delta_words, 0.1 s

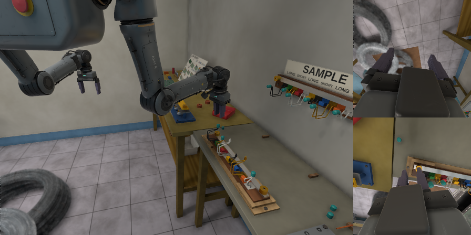R 221 422 859, 11 99 10, 59 2 -81, 26. L -525 385 1087, 0 100 0, 99 0 -15, 94. Base. Camera 1387, 0 46 89, 100 0 0

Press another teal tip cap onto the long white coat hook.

R right 23 down 18 away 45 tipaway 1 ccw 5 tipright 2 L right 0 B500500500
